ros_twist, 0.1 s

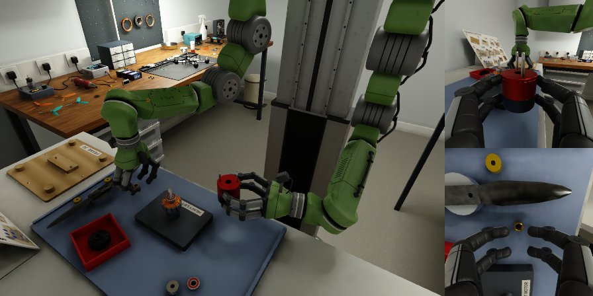R 441 -313 28, 0 0 -100, -100 -2 0, 26, tips 19 -21 131, 18 21 131, -18 21 131, -18 -20 131. L 369 -43 90, 29 -96 0, -96 -29 0, 50, tips 19 33 146, 18 -33 146, -18 -33 145, -18 33 146. Base. Camera 784 212 549, -69 -46 -56, -56 83 0

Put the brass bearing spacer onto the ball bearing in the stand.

right_twist: {linear: {x: -0.003, y: 0.002, z: -0.044}, angular: {x: 0.00, y: 0.00, z: 0.00}}
right_gripper: {position: 0.026}
right_thumb: {thumb_x: 0.000, thumb_y: 0.000, thumb_z: 0.000}
right_index: {index_x: 0.000, index_y: 0.000, index_z: 0.000}
right_middle: {middle_x: 0.000, middle_y: 0.000, middle_z: 0.000}
right_ring: {ring_x: 0.000, ring_y: 0.000, ring_z: 0.000}
left_twist: {linear: {x: 0.000, y: 0.000, z: 0.000}, angular: {x: 0.00, y: 0.00, z: 0.00}}
left_gripper: {position: 0.035}
left_thumb: {thumb_x: 0.000, thumb_y: 0.000, thumb_z: 0.000}
left_index: {index_x: 0.000, index_y: 0.000, index_z: 0.000}
left_middle: {middle_x: 0.000, middle_y: 0.000, middle_z: 0.000}
left_ring: {ring_x: 0.000, ring_y: 0.000, ring_z: 0.000}
cmd_vel: {linear: {x: 0.000, y: 0.000}, angular: {z: 0.00}}
